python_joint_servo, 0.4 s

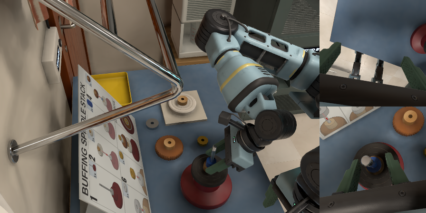R joints 141 42 -104 141 -110 99 123, 430 -205 130, 51 -27 -82, -45 -89 1, 46. L joints 149 22 -87 100 -61 98 -100, 429 57 276, 0 0 -100, 0 -100 0, 110. Torso joints 359. Base. Camera 730 188 828, -25 -65 -72, -94 34 2
right.servo_j([2.453, 0.732, -1.808, 2.458, -1.914, 1.727, 2.148])
right.gripper.move(0.046)
left.servo_j([2.605, 0.389, -1.522, 1.742, -1.068, 1.717, -1.740])
left.gripper.move(0.110)
torso.move(0.359)
base.move(0.000, 0.000, 0.000)

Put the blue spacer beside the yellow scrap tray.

right.servo_j([2.448, 0.740, -1.806, 2.460, -1.917, 1.720, 2.147])
right.gripper.move(0.006)
